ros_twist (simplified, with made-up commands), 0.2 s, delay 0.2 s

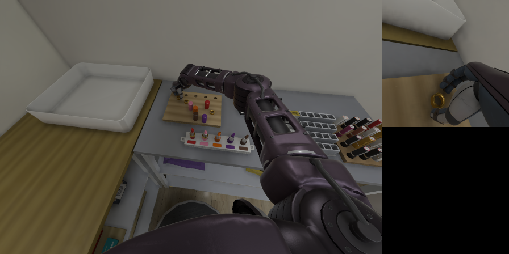R 678 -93 34, 0 0 -100, 95 30 0, 35, tips 13 15 105, 20 63 105, 6 63 105, -9 34 55, -18 33 50. Head -14 54. Camera 122 -20 526, 56 -14 -81, -25 -97 0

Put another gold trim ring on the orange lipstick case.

twist: {linear: {x: 0.000, y: 0.004, z: 0.010}, angular: {x: 0.00, y: 0.00, z: 0.00}}
gripper: {position: 0.036}
thumb: {thumb_x: 0.000, thumb_y: 0.000, thumb_z: 0.000}
index: {index_x: 0.000, index_y: 0.000, index_z: 0.000}
middle: {middle_x: 0.000, middle_y: 0.000, middle_z: 0.000}
ring: {ring_x: 0.000, ring_y: 0.000, ring_z: 0.000}
little: {little_x: 0.000, little_y: 0.000, little_z: 0.000}
head: {pan: 0.00, tilt: 0.00}
